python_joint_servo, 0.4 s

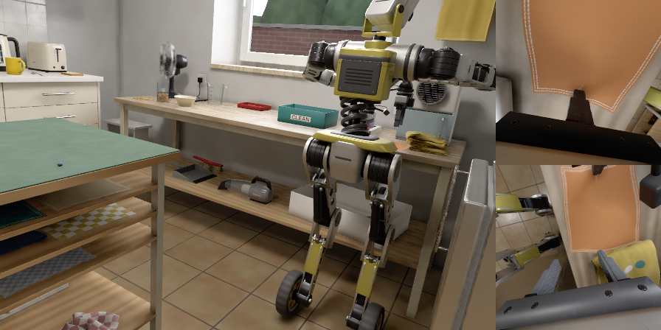R joints 83 29 -92 120 82 -88 -1, 330 -61 897, 0 0 -100, 100 4 0, 70. L joints 75 32 -100 102 74 -75 -15, 403 102 793, 0 -1 -100, -100 -3 0, 0. Torso joints 396. Base. Camera -1394 -414 1121, 81 52 -28, 56 -82 8
right.servo_j([1.449, 0.508, -1.607, 2.096, 1.436, -1.539, -0.015])
right.gripper.move(0.070)
left.servo_j([1.313, 0.557, -1.746, 1.777, 1.285, -1.312, -0.262])
left.gripper.move(0.000)
torso.move(0.396)
base.move(0.000, 0.000, 0.000)

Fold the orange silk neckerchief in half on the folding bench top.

left.servo_j([1.335, 0.565, -1.730, 1.799, 1.306, -1.339, -0.256])
left.gripper.move(0.001)
